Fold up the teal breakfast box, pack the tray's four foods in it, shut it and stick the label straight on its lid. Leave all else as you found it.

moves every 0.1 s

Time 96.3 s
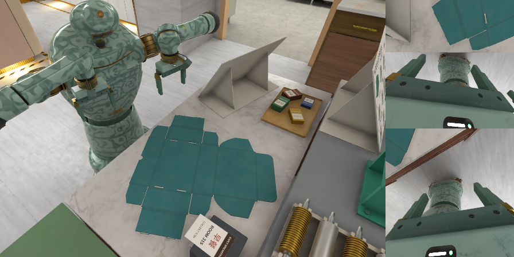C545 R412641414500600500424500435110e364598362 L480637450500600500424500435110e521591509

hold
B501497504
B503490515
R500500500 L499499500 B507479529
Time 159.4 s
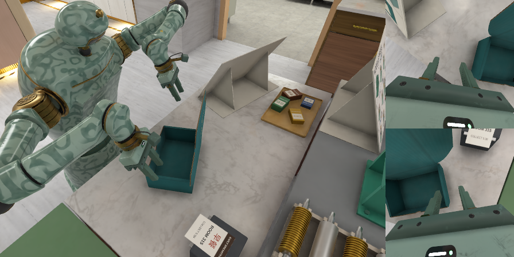C545 R477636345542591492483500401042e396605309 L489639440538592494482500402050e486580513

R499472501500500499500e496478505 L498472500e486469503
R499472501e497477505 L498472501e486470503
R500476500e497479505 L500476500e489475502
R500479500e497480505 L500479500e490477502
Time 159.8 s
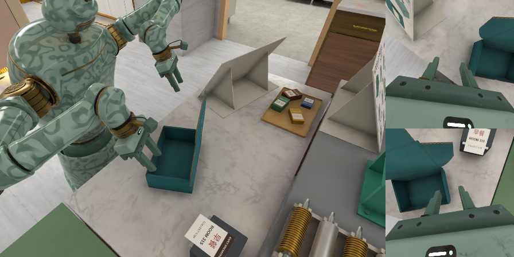C545 R477624345542590492483500401042e395595311 L488628440538592494482500402050e480567514

R499479501e496479505 L499479501e490477502
R499477501e496477505 L499476501e490476502
R499477500e497477505 L500476500e490476502
R500479500e497479504 L500479500e491478501
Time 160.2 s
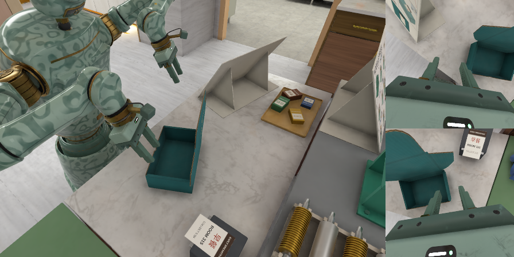C545 R476615345542590492483500402042e393585314 L488618440537592494482500402050e476556515

R500482500e497482504 L500483500e493481501
R500481501e497481504 L500481500e493480501
R499478501e497479505 L499478501e491478501
R499479500e497480504 L499479501e492479501
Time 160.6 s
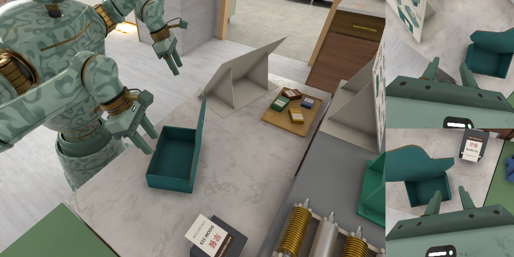C545 R476607345542590492483500402042e392577316 L488611440538592494482500402050e472547515

R500480500e498481504 L500480500e493480500
R500481500e498481504 L500481500e493480500
R499480500e498481504 L499481500e493480500
R499482500e498482504 L499482501e494482500
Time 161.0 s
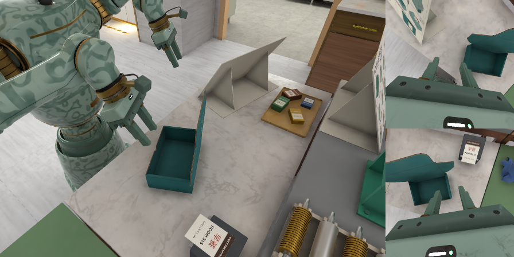C545 R476598345542590492483500402042e391569317 L488601440537592494482500402050e469539515

R500481500e498481505 L500480500e493480500
R500481500e498480505 L500480500e493479500
R500478500500500500500e499479505 L500478500e493478500
R500479500e499480505 L500479500e493479500
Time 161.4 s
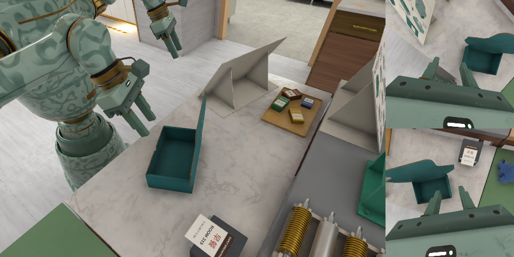C545 R477589345542590492483500401042e391560320 L488593440538592493482500402050e466530515

R500481501e499481505 L500481500e494480500
R500485501e499482504 L500484500e495482499
R500488500500500501500e499485504 L500488500e496485499
R500493499e500493503 L500494500e498491499
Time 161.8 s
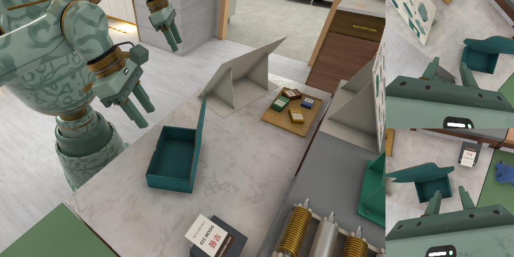C545 R477584345542591492483500401042e390552321 L488587440537593494482500402050e464522515

R501498500 L501498500500500501500
hold
hold
hold
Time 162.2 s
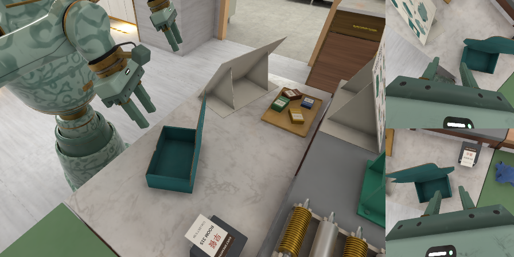C545 R477584345541591492483499401042e390552322 L489587440536593494482500402050e464522514

hold
B500501499
B499504495
B499508488
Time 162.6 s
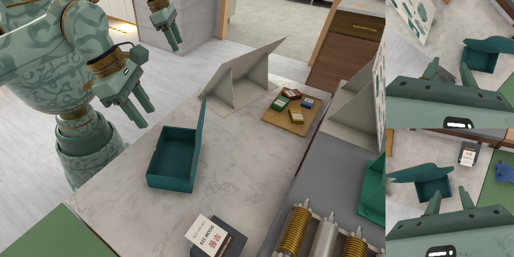C545 R477584345541591492482500402042e390552322 L489587440536593493482500402050e464521515

B498514480
B497520472
B496525465
B496529458
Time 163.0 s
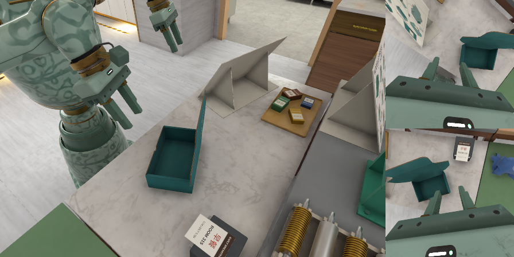C545 R469584344540591489475500403042e381552328 L489587437536593491474500403050e470521514

B495534451
B495539444
B495543439
L500499502 B494546434
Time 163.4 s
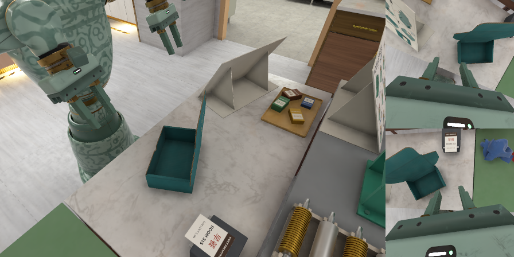C545 R453583343538591483459500409042e363552342 L487587433534593485459500409050e482521511

B494549429
B494553424
B494556421
B494557419
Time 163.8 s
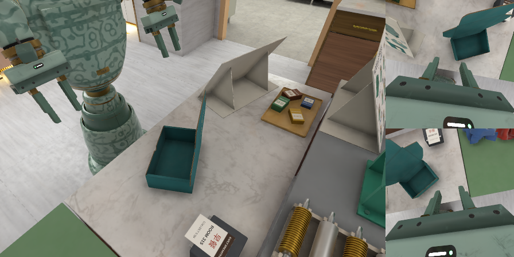C545 R431583347533591475440500420042e343552366 L484587427530593478440500420050e496521504

R500499501 B494558417
B494559416
B494559415
B494559416
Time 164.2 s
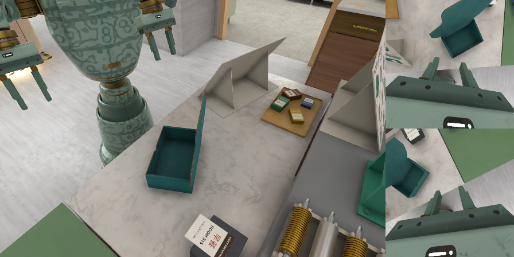C545 R405583359525591466420500440042e328552397 L479587420522593470420500440050e511521493

B494558417
B494557419
B494555421
B494553424
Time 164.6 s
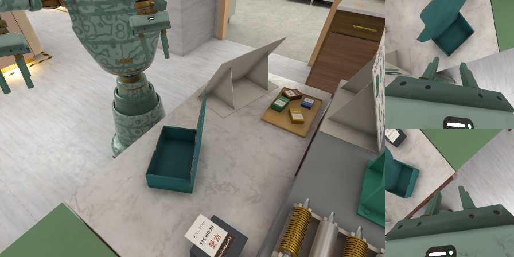C545 R387583374516591461408500461042e321552430 L473587416514593466408500461050e521521479

B495550428
B495548433
B495544438
B495540443
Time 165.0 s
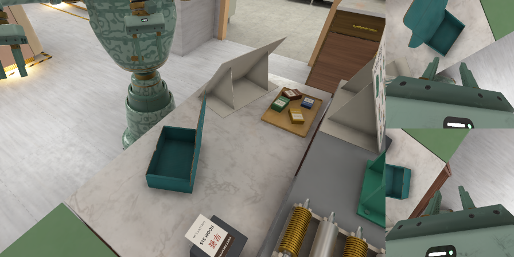C545 R375583389508591459402499480042e321552458 L468587413507593464402500480050e528521465

B495535450
R499500500500500499500 B495530456
B496525463
B497521470
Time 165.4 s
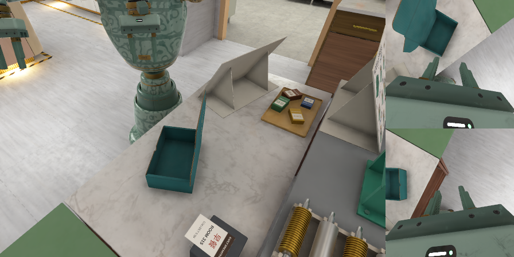C545 R369583400504591458400500492042e324552477 L464587412503593463400500493050e530521455

B498516478
B498510486
B499504494
hold
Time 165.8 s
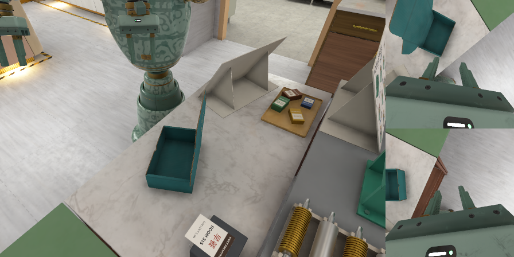C545 R368583403502591458400500496042e326552483 L464587412501593463400500496050e531521452

hold
hold
hold
hold
hold
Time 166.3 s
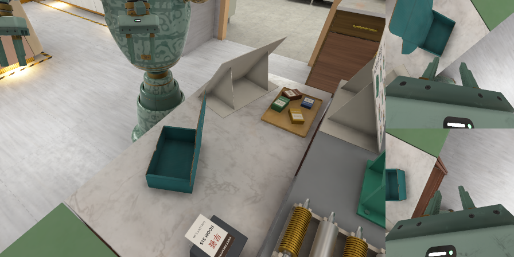C545 R368583403502591458400500496042e326552483 L463587412501593463400500496050e531521452

L512505504
L526511508
L539517511
L548520513500500500505
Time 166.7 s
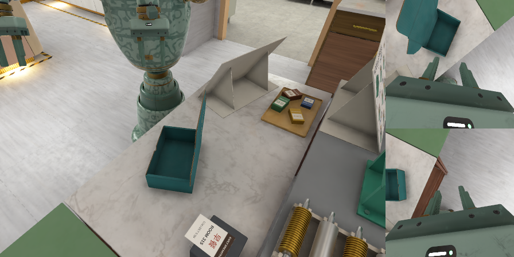C545 R368583403502591458400500496042e326552483 L473591414501593463400500496050e540524454

L555522512
L558522509500500499503
L560521506
L561519502501500500504
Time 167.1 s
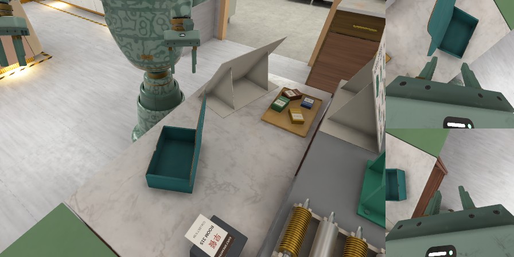C545 R368583403502591458400500496042e326552483 L497600418501593462400500497058e562535465

L561518498
L561516495500499499503
L561515492500499499500
L561513489500500499504
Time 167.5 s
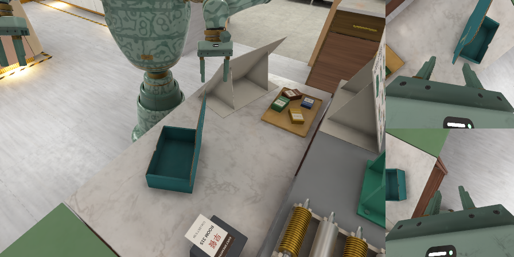C545 R368583403502591458400500496042e326552483 L523607416501593463400499497065e578548482

L561512488
L561512489500500500503
L561514492
L560515496500498499504
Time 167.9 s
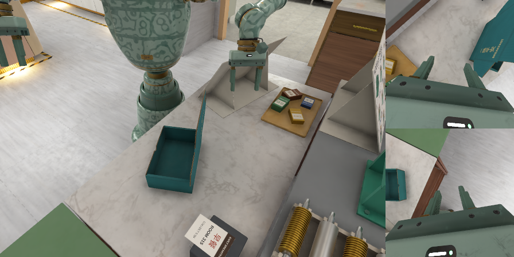C545 R368583403502591458400500496042e326552483 L549613411500593463400499497072e584556495

L558516501500494499500
L556517505500488500504
L554517510500478500500
L550517514500469500503
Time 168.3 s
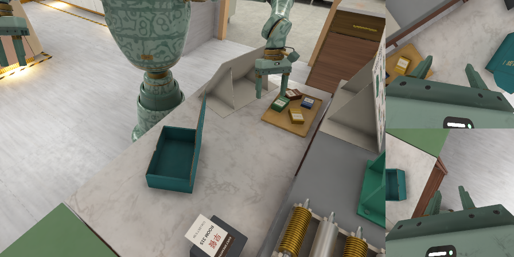C545 R368583403502591458400500496042e326552483 L571620412505593464401499484080e586559502

L547517519500465500500
L545518522500465500503
L544519526501465500500
L543520529501465500503
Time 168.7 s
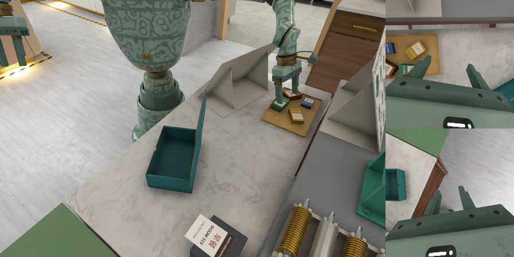C545 R368583403502591458400500496042e326552483 L593629422523594473426499433086e587561507

L542520530501465500500
L540521530500465500500
L536523528500465500500
L531527525501467500505
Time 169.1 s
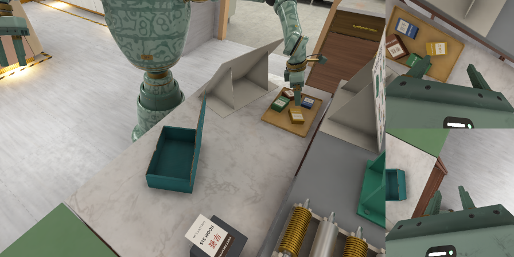C545 R368583403502591458400500496042e326552483 L611639434532594489469499405089e587562508

L524535519501479500500
L518542513500490499500
L509539507
L502529502
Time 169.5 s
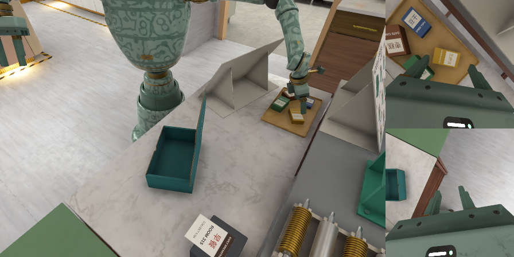C545 R368583403502591458400500496042e326552483 L619655440534594497490500400094e585563500

L499515500
L499504500
L500500500
hold
hold
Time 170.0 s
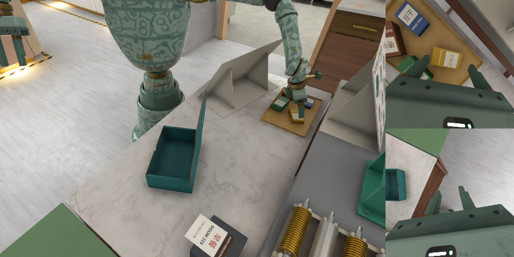C545 R368583403502591458400500496042e326552483 L619659440534594497490500401094e585564497

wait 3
L499499500
L499498500
hold
hold
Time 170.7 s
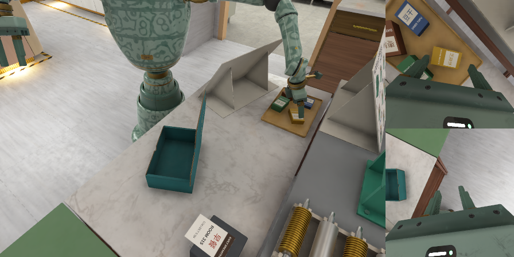C545 R368583403502591458400500496042e326552483 L618659440534594496490500401094e585564498

hold
L501506502
L503511504
L503513504
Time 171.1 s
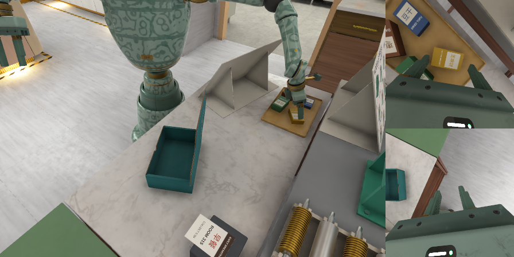C545 R368583403502591458400500496042e326552483 L619662441534594497490500401094e584564497

L502513503
L501515502
L501516501500500500497e496508493
L500513500
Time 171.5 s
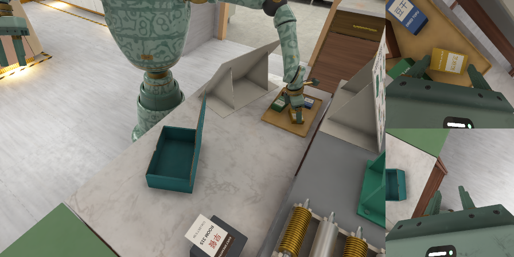C545 R368583403502591458400500496042e326552483 L620668441534594497490500401091e583567493

L500509501500500500497
hold
L500501500499500500497
hold
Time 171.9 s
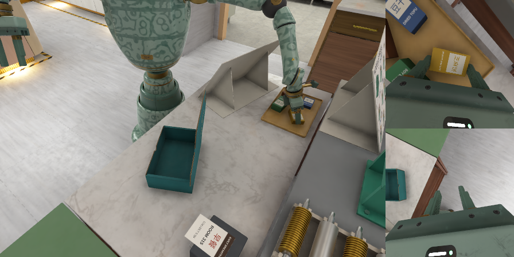C545 R368583403502591458400500496042e326552483 L620671442534594496490500401086e582568492

L500499500500501500497
hold
L500499500500500500500
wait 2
L499485501
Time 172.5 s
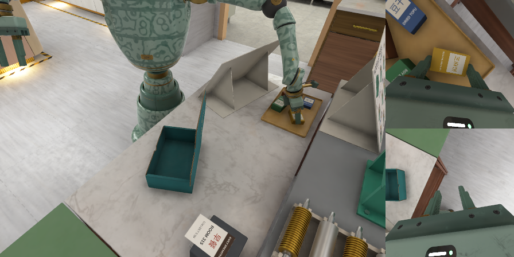C545 R368583403502591458400500496042e326552483 L620671441534594496489500401083e582568492

L499470501
L497455499
L494446495500502501500
L486446488500511501500
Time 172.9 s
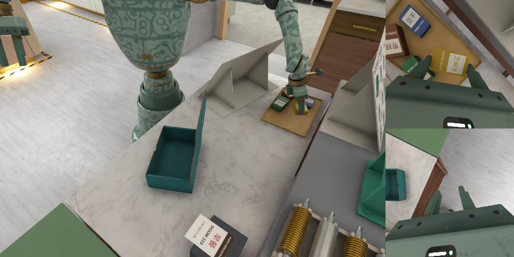C545 R368583403502591458400500496042e326552483 L618653440534594496488500401083e586562502

L478453480501522500500
L471462473501530500500
L466468468500534500500
L463470465500536500500
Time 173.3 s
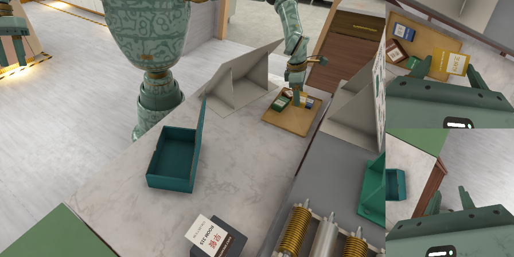C545 R368583403502591458400500496042e326552483 L607636430529594483450500414083e587560507

L461471465500537500500
L459472467500536501500
L458474471500535501500
L456476476500536500500
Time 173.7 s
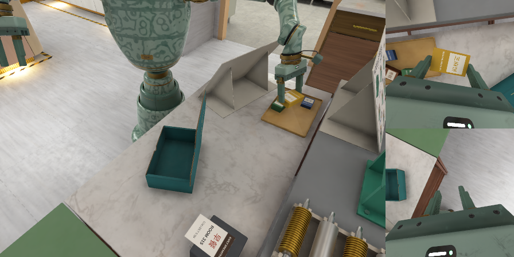C545 R368583403502591458400500496042e326552483 L589624416516594470412500452083e586559503

L453478481500535500500
L449480486500530500500
L446481492500522500500
L442484498500513501500
